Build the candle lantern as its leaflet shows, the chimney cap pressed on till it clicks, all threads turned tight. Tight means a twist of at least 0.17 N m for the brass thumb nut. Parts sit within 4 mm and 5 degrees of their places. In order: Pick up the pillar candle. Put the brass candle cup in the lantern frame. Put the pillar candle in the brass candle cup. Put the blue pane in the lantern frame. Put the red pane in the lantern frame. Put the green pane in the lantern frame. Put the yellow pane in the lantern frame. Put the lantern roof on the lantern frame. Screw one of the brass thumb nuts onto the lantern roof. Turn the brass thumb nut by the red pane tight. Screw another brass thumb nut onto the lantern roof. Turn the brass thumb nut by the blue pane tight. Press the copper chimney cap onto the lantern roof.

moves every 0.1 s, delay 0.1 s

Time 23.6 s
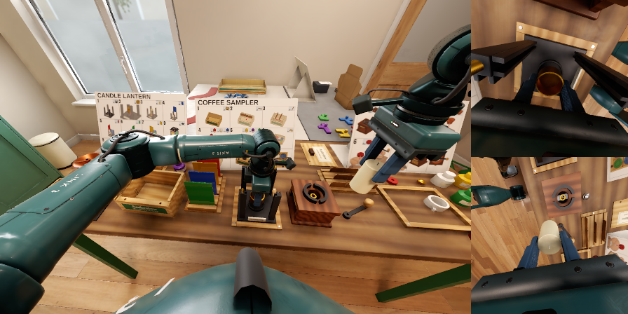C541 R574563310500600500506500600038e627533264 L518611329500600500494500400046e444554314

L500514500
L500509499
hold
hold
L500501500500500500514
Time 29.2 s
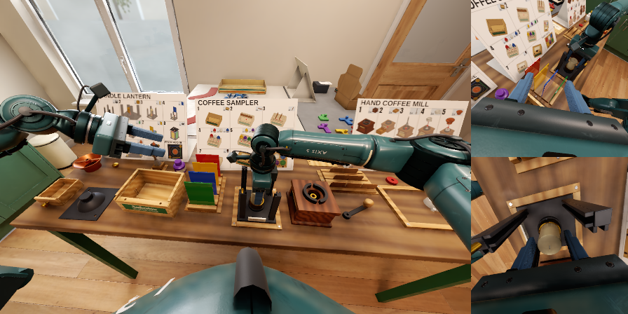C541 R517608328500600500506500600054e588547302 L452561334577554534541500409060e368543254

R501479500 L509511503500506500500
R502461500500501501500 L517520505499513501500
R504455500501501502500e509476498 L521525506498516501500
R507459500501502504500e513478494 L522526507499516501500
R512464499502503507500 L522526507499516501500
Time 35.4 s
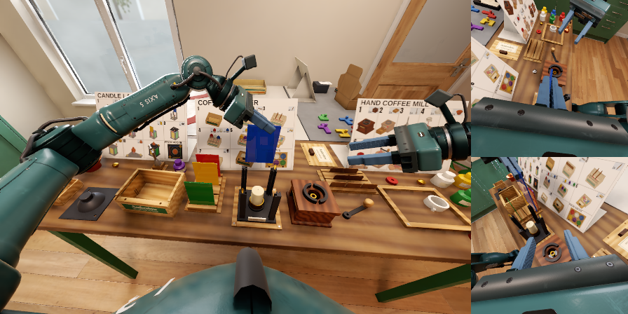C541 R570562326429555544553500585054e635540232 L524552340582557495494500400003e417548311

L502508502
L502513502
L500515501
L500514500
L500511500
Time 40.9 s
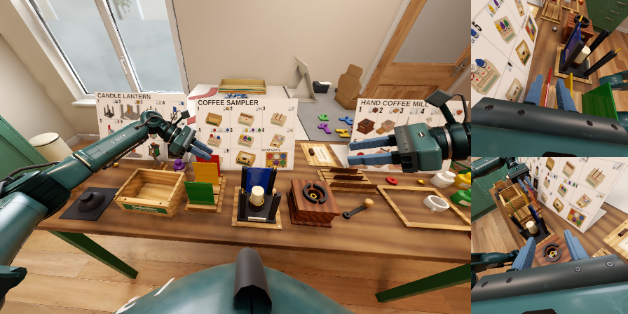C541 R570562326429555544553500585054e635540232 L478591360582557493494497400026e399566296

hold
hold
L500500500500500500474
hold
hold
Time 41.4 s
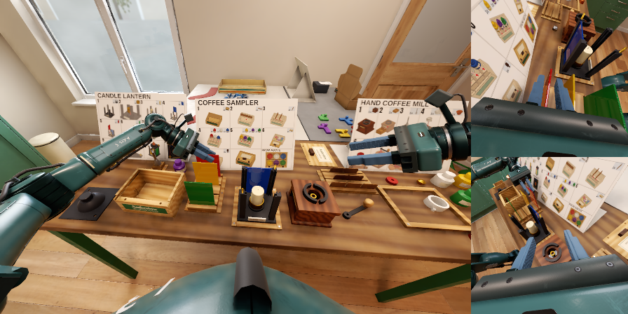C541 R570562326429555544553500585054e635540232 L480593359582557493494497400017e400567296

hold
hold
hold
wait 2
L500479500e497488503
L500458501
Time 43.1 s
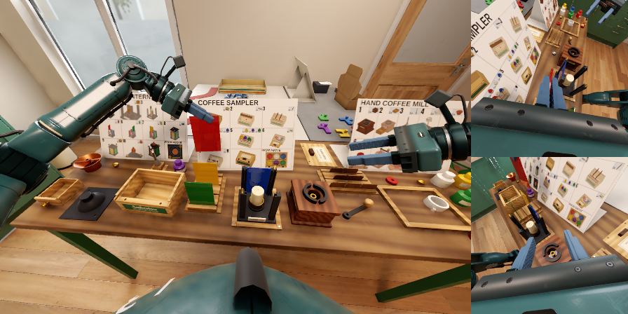C541 R570562326429555544553500585054e635540232 L483553357582557505509497400003e396550299

L512498491501482500500
L512499490500482500500
L512500490500481500500
L512500490500481500500
L511500490500481500500
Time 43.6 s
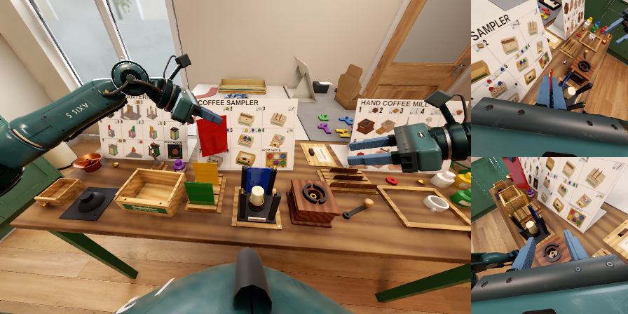C541 R570562326429555544553500585054e635540231 L489552353575558532541498409003e390547294

L511500490500481501500e504489505
L511500490500481501500e508488508
L511499490500481500500
L511499490500481500500
L510501489500481501500
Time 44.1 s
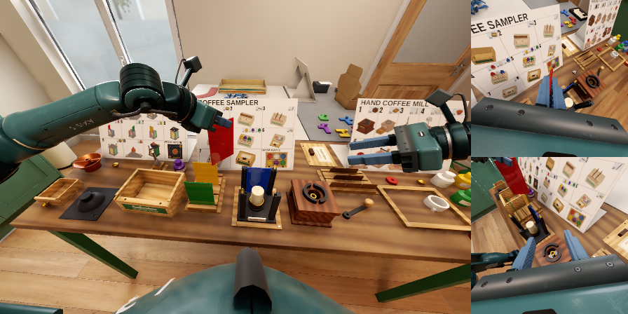C541 R570562326429555544553500585054e635540232 L495552347559558556570499428003e393542297

L510500489500481500500
L510499489500481500500
L510499489500481501500
L510499489500481501500
L510500488501481500500
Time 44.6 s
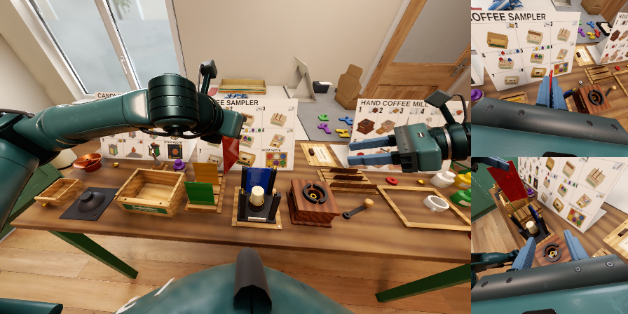C541 R570562326429555544553500585054e635540232 L501552341536558573590499457003e408538307

L509500488501481500500e541481513
L509500488500481501500e541467508
L508499489500482501500e539466504
L505500493500488501500e526478501
hold
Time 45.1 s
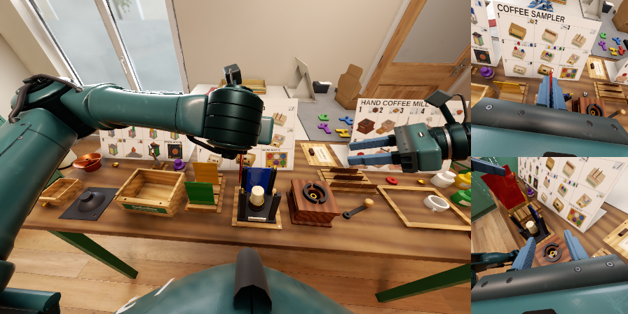C541 R570562326429555544553500585054e635540232 L506552335508557582599500490003e430526313

hold
hold
L500504501500500499500
L500510502500499499500e500497499
L500514502e501492498
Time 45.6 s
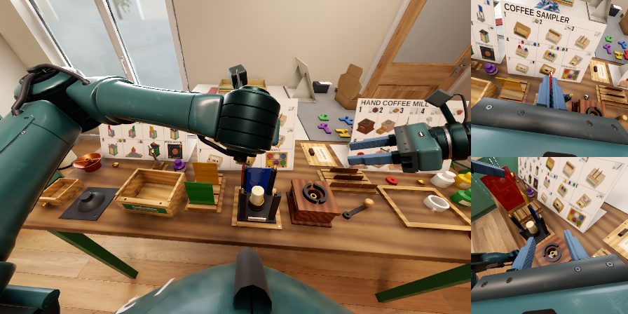C541 R570562326429555544553500585054e635540232 L506552335505557582600500494003e432525313

L500515500e500491498
L500515499e501492498
L499512500e500495499
L500506500
L500502500
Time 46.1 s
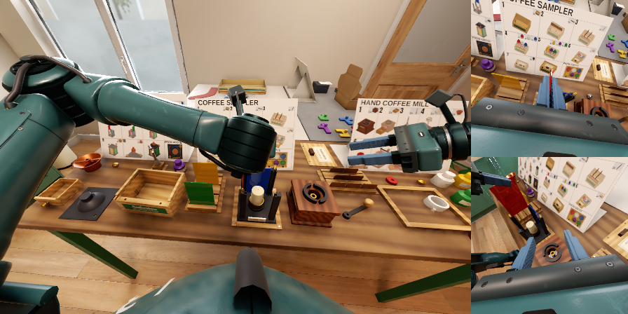C541 R570562326429555544553500585054e635540232 L506560335505557582600500494003e432521313

hold
hold
L500515500
L500530500
L499537500
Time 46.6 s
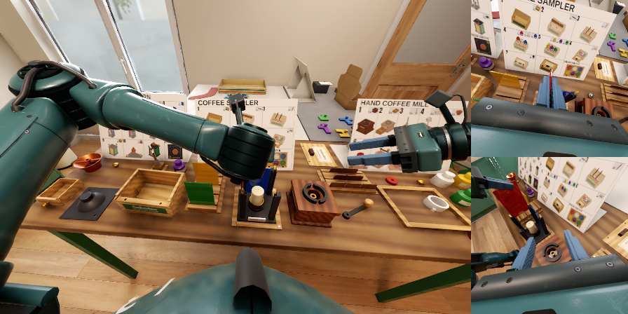C541 R570562326429555544553500585054e635540232 L506565335505557582600499495003e432523313

L499536499
L500535499e506517503
L500535499499500501500e507516502
L500532499e505516502
L499527499e505515501
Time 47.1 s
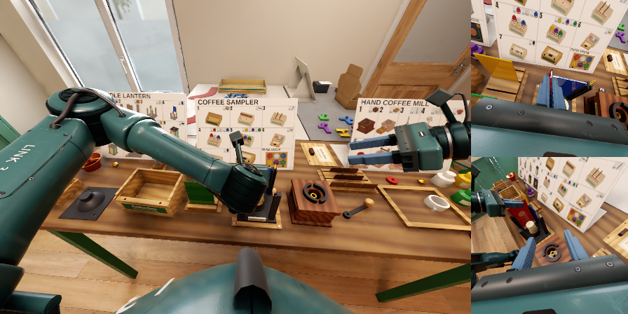C541 R570561326429555544553500585054e635540232 L506583335505557582600499494003e435532315

L499520499
L499515499
L500508499
hold
hold
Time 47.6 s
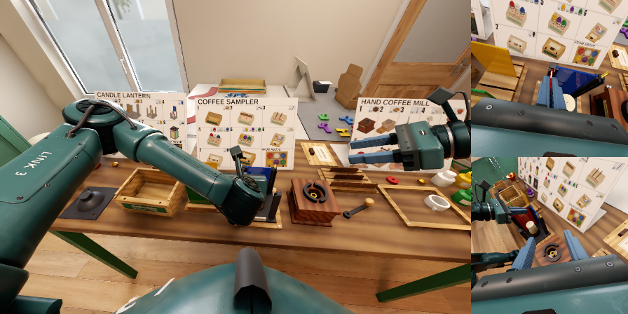C541 R570561326429555544553500585054e635540232 L506590335505557582600499495003e436537316

hold
L499503500499500500519
hold
L500500500
hold
L500490500
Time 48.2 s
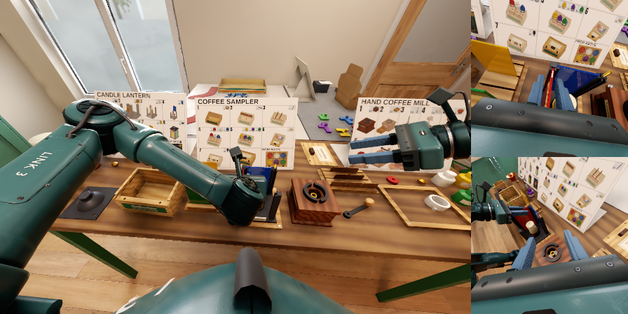C541 R570561326429555544553500585054e635540232 L506591335505557582600499495022e436538315

L499473500500501500500
L498464500500504500500
L495467500499506500500
L493477500499509500500e474482494
L491485500500512500500e467485492
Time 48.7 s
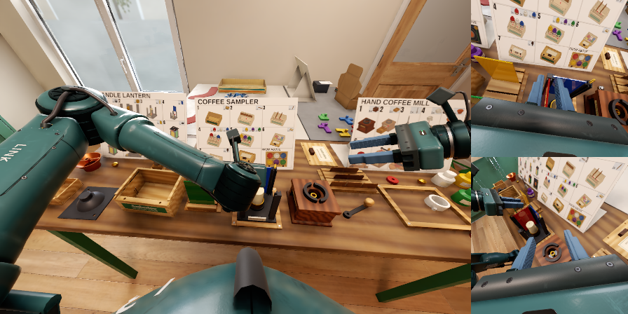C541 R570561326429555544553500585054e635540232 L505579335509558581599499489022e431530314

L488491499500515500500
L487498498499517500500
L486499498500518499500
L486500498500518499500
L486500498499518500504
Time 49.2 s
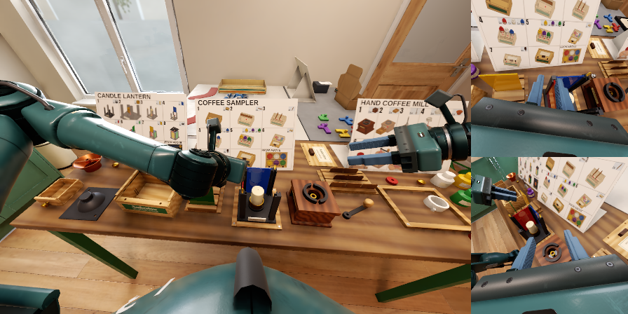C541 R570562326429555544553500585054e635540231 L499575334531558575593499463022e410528307

L486500497499518500500
L485501497499519499500e459499467
L485501497500519499500
L485500497500518499500
L486500496499518500500
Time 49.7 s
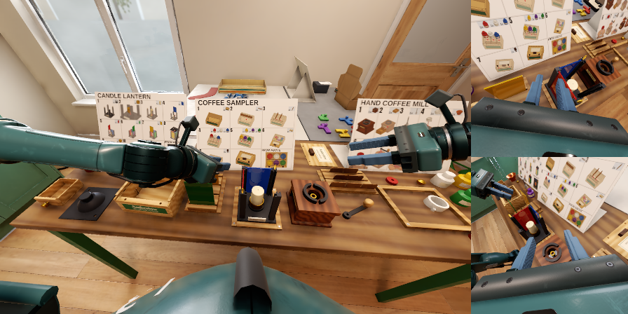C541 R570562326429555544553500585054e635540232 L491575333555558560575499434026e388528291

L486500496499518500500
L486500496500517499500
L486499497500516499500
L487499498500514500500
L489499500500512500500
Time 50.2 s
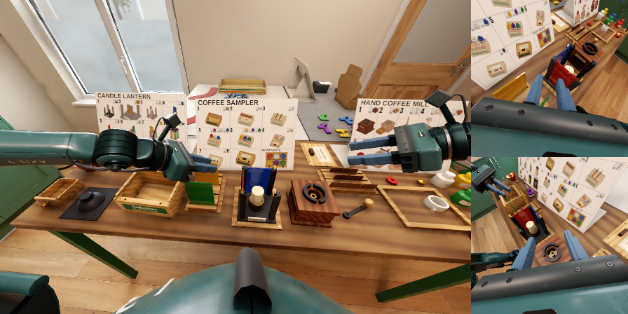C541 R570562326429555544553500585054e635540232 L483576331571558540550498414026e379524278

L490501498500512500500
L487501496500515500500
L484501495500518500500
L484500495500519499500
L484500495500519499500
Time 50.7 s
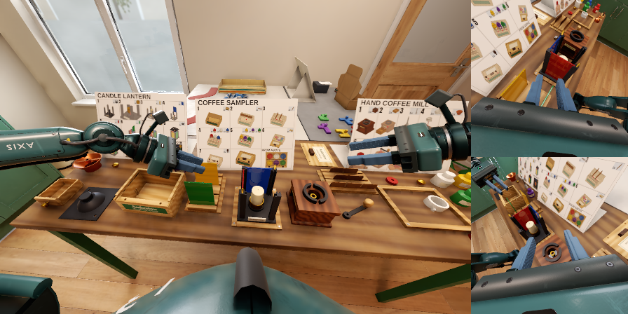C541 R570562326429555544553500585054e635540232 L476576330579558520527498404026e375531273

L484500495500519500500
L484504495500517500500
L489515497500512500500
L494523498500507500500
L498516499
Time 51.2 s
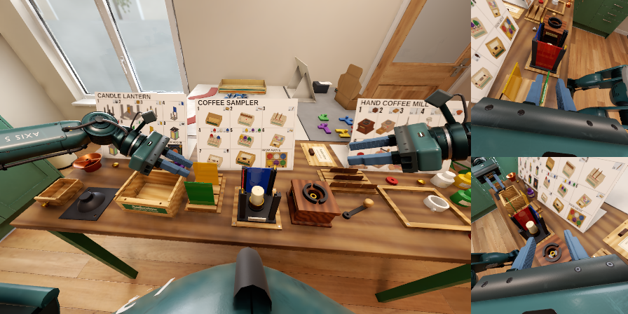C541 R570562326429555544553500585054e635540232 L468578327582557496497498400026e374535274

L499505500500501500500
hold
hold
L507508499
L513515499e506499510
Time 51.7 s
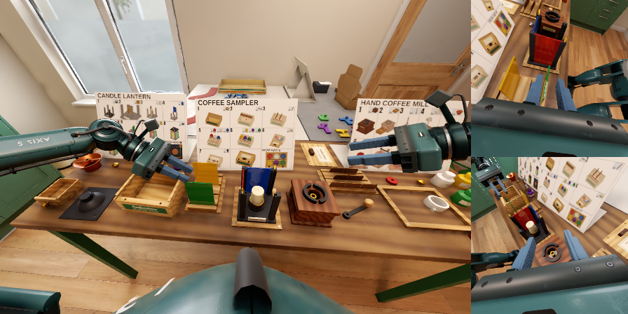C541 R570562326429555544553500585054e635540232 L468582327582557493494497400026e375537275

L516518499
L516517499
L516518498
L515516498
L509510499500500500500
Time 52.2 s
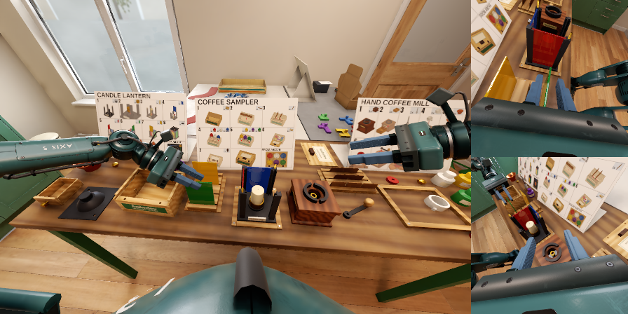C541 R570561326429555544553500585054e635540232 L476590327582557493493497400026e379537281

hold
hold
L500500500500500500474
L500500500
hold
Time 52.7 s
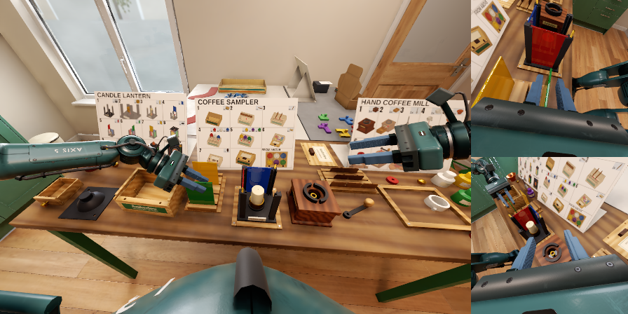C541 R570561326429555544553500585054e635540232 L478593326582557493493497400021e380538283

hold
hold
hold
hold
hold
L500479501
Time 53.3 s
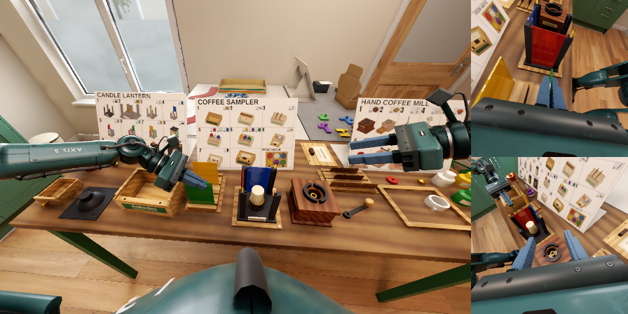C541 R570561326429555544553500585054e635540232 L478593326582557493493497400003e380538283

L500458501
L500448501
L501450500e499481495
L501451501
L502453501500499499500
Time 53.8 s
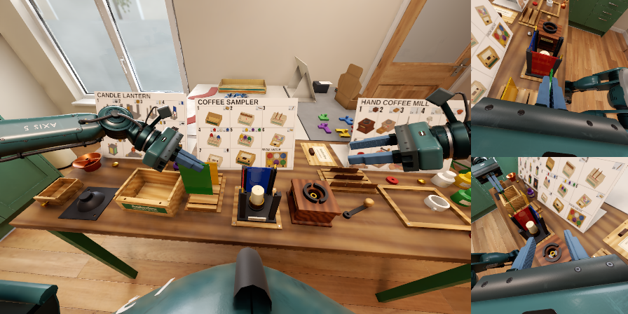C541 R570561326429555544553500585054e635540232 L478571326582557493493497400003e378531280

L504458501500497499500
L507464502500495500500
L511471502500492500500
L514478503500489500500
L517486503500487500500
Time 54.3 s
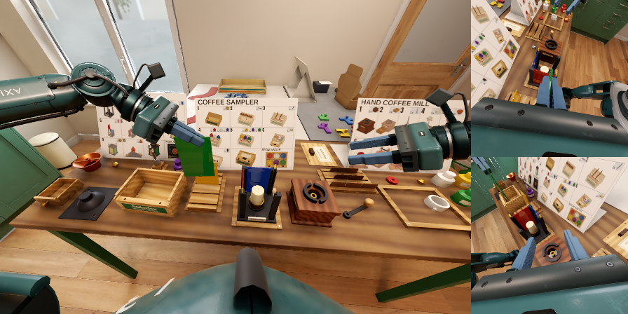C541 R570561326429555544553500585054e635540232 L481552327582557501503497400003e379524278

L520492504500485500500e506479501
L522496504501483500500e510474502
L522498504501482500500
L522499504500481500500
L522499503500481500500e529451499
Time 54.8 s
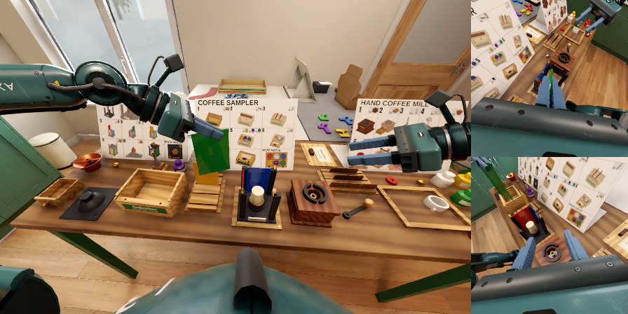C541 R570562326429555544553500585054e635540232 L493549329578557525532498405003e383513279

L519499502500484500500e532450496
L515499502500487500500e533456495
L512499502500488501500e532463495
L514502501499487501500
L518501503499484501500
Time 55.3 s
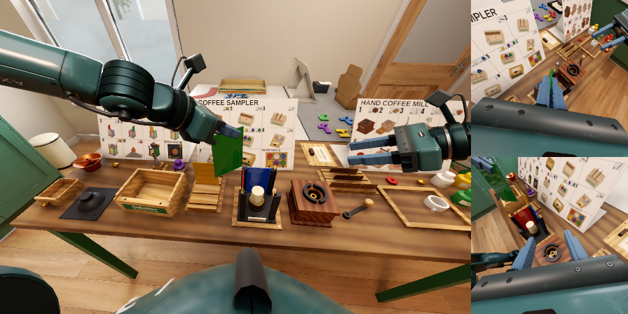C541 R570562326429555544553500585054e635540232 L502549330568558545556499417003e399490278

L521500505500481500500e526500523
L522498504501481499500e534495520
L522498503501481499500e540491516
L521499503500481500500e545489511
L521500503500481500500e549488508
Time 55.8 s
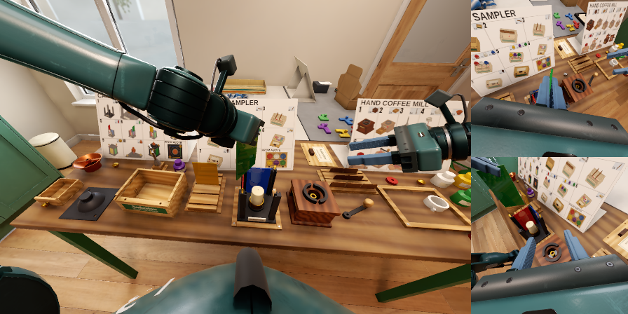C541 R570562326429555544553500585054e635540232 L513549332549558565580499440003e416486287

L520499502501481500500e550489504
L520499502501481500500e551491500
L520500502501482501500
L520499502500482501500
L520499501500482500500
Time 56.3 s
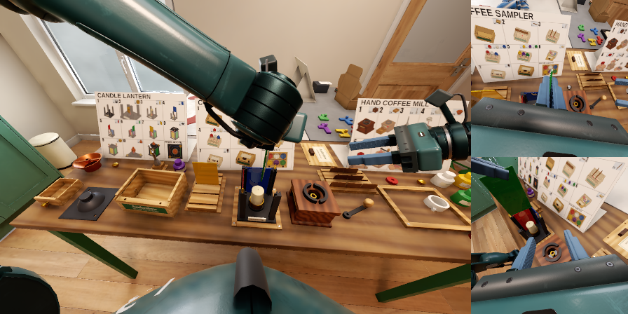C541 R570562326429555544553500585054e635540232 L524549333524558578596500471003e442481289

L518506500501484500500
L514514500501487500500
L508512500501493500500
L503505500500497500500
hold
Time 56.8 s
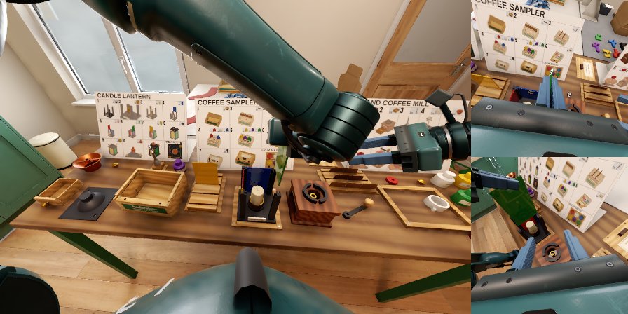C541 R570562326429555544553500585054e635540231 L531553333505557582600500493003e463484288

hold
L501504499500501500500
L501508498e504500499
L501512498
L500513499
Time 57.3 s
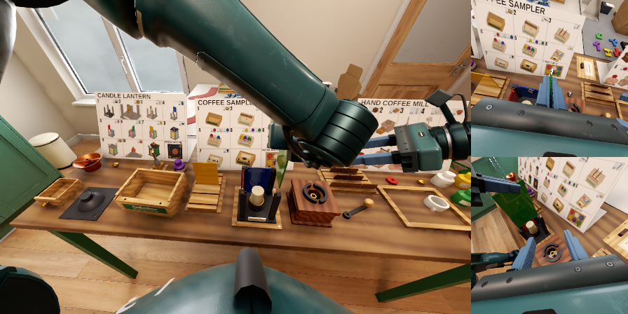C541 R570562326429555544553500585054e635540231 L532556333506557582600500493003e464484288

L500513500
L500511500
hold
L500502500
hold
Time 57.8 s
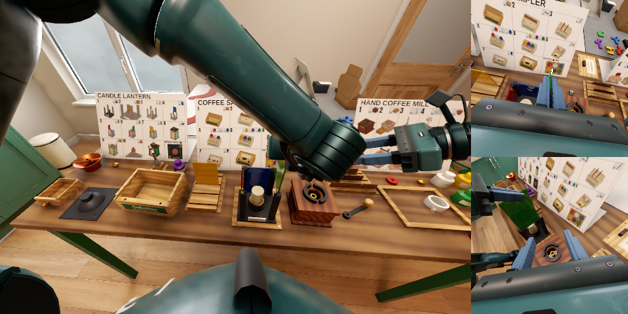C541 R570562326429555544553500585054e635540232 L532561333506557582600500493003e467487290

hold
L500515500
L500530500e509517512
L500537499e507528522
L500537499e503535527
L500536499e502539526
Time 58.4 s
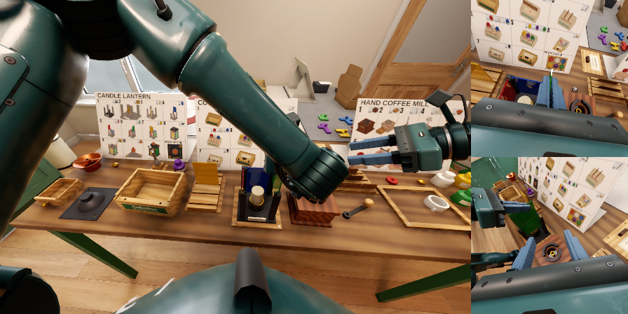C541 R570562326429555544553500585054e635540231 L532573333506557582600500493003e469493295

L500535500e501540524
L500532500500501500500e499537520
L500528499e499533515
L500521499e500526510
L500515500e499518507
